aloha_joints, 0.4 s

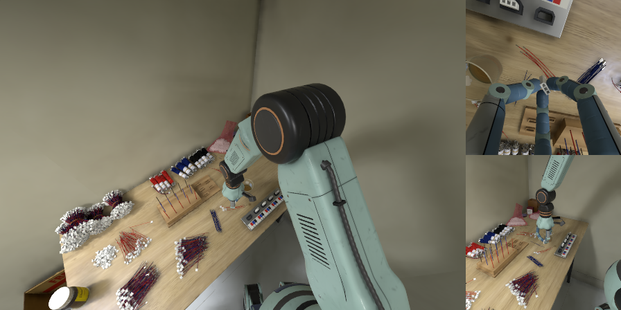R joints -24 38 113 -7 24 -83, 392 188 83, -1 -1 -100, -40 92 0, 8, tips 0 -12 145, 12 6 147, -10 4 145. Torso joints 288. Base. Camera 49 206 796, 65 -3 -76, -5 -100 0
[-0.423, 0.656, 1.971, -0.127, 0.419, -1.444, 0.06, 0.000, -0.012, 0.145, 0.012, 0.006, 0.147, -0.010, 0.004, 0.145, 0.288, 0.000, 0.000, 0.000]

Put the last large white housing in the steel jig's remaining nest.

[-0.347, 0.610, 2.150, -0.168, 0.289, -2.061, 0.00, 0.000, -0.010, 0.144, 0.003, 0.002, 0.142, -0.005, 0.005, 0.143, 0.288, 0.000, 0.000, 0.000]
